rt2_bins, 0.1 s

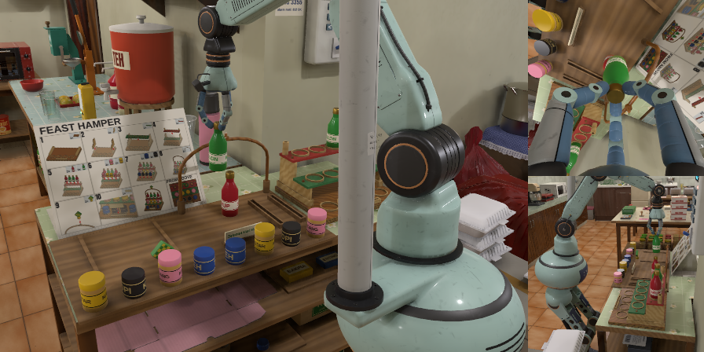R 515 117 286, 1 1 -100, 100 -3 1, 21, tips 0 -19 146, 16 9 147, -16 9 146. Base. Camera -491 666 634, 75 -52 -40, -56 -83 3

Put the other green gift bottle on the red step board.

0 127 112 135 128 128 128 245 128 128 128 128 128 128 128 128 128 128 128 128
